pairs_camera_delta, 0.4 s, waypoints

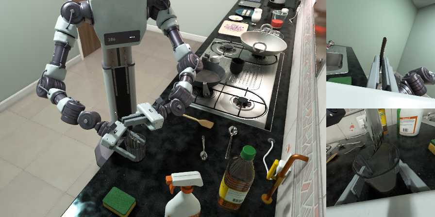R -97 165 922, 85 52 -4, -39 59 -71, 77. L -140 48 793, -79 18 -58, -57 -55 61, 8. Camera 775, 3 -76 -65

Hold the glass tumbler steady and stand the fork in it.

R: position x=+0 y=+1 z=+1 rotation rx=+0.1 ry=-0.1 rz=-0.2 grip=-10 | L: position x=+3 y=+49 z=+43 rotation rx=+0.1 ry=+0.0 rz=-0.1 grip=-8
